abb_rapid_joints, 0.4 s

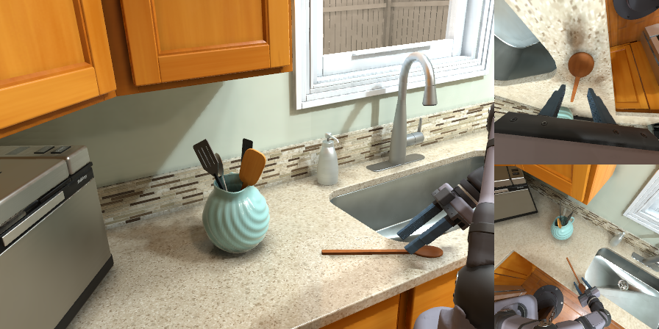R joints 101 40 93 41 76 42, 160 -401 38, 69 20 -69, -27 96 0, 55. Torso joints 811. Camera 213 564 621, 33 -87 -37, -94 -33 -6
MoveAbsJ [101.1,40.2,93.2,41.5,76.1,41.7], vmax, fine, tool0;
g_MoveTo 55.1;
Set_torso [811.0];

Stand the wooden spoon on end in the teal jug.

MoveAbsJ [101.2,40.9,93.2,41.7,75.5,41.6], vmax, fine, tool0;
g_MoveTo 46.1;
